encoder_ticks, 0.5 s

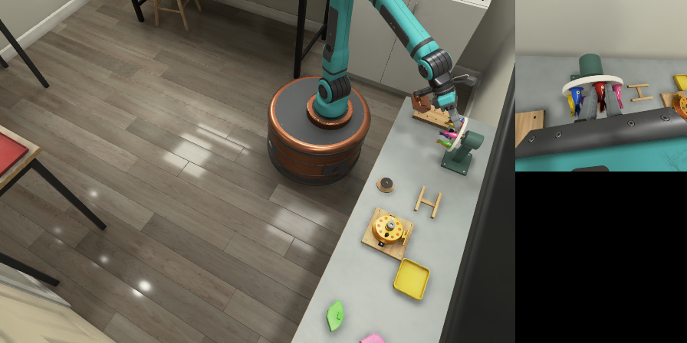R joints 36 -12 117 15 28 127, 582 -342 987, 67 -33 -66, -5 -91 41, 15. Base. Camera 331 -1342 1952, -26 46 -85, 89 45 -3
2454,1907,3380,2224,2367,3492,15,0,0,2048

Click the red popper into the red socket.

2461,1903,3387,2263,2359,3454,30,1,0,2049
